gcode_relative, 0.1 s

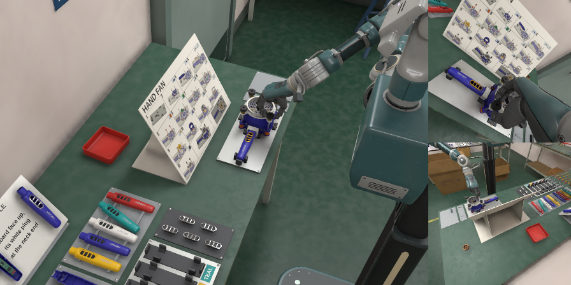R 375 -316 857, -1 -1 -100, 100 0 -1, 27, tips 15 26 125, 23 67 125, 6 68 126, -10 40 58, -22 39 53. Base. Camera 181 906 1963, 21 -66 -72, -94 -35 5

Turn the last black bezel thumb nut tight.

G91 G1 X0.2 Y-0.4 Z1.0 A0.0 B0.0 C2.0 S27.8
